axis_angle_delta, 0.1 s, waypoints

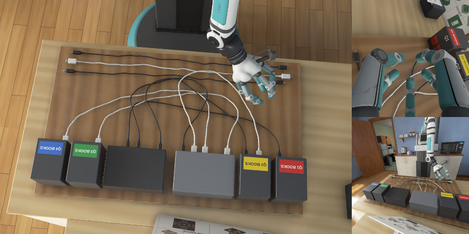R 553 280 137, 48 63 -61, 61 -74 -28, 46, tips 0 -31 147, 29 -10 147, 18 25 147, -19 25 147, -30 -10 147. Base. Camera 1075 31 1412, -31 -2 -95, -7 100 0

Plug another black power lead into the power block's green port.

position: -5.0 -0.5 0.0; rotation: -0.15 0.03 0.99 21.2; thumb: 0.0 0.0 0.0; index: 0.0 0.0 0.0; middle: 0.0 0.0 0.0; ring: 0.0 0.1 0.0; little: 0.0 0.0 0.0
base: 0.0 0.0 0.0
